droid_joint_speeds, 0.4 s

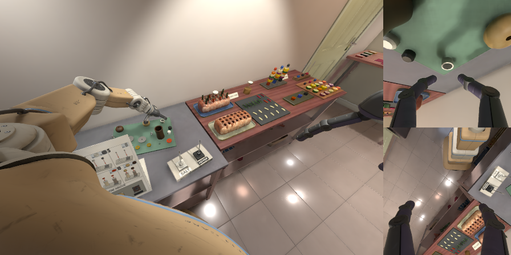R joints 136 15 -109 92 -84 43 72, 375 -165 438, 0 0 -100, 0 100 0, 126, tips 0 -74 146, 0 74 147. L joints 72 50 -121 50 -15 8 20, 535 545 65, 53 2 -85, -5 100 0, 42, tips 0 30 146, 0 -29 147. Torso joints 670. Base. Head 30 48. Camera 85 42 677, 58 33 -75, 50 -87 0

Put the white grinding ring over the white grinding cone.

[0.00, 0.00, 0.00, 0.00, 0.00, 0.00, 0.00, 0.00, 0.000, 0.000, 0.000, 0.000, 0.000, 0.000, -0.06, -0.05, 0.01, -0.13, 0.03, 0.07, 0.00, 0.67, 0.000, 0.000, 0.000, 0.000, 0.000, 0.000, 0.000, 0.000, 0.000, 0.000, 0.00, 0.00]
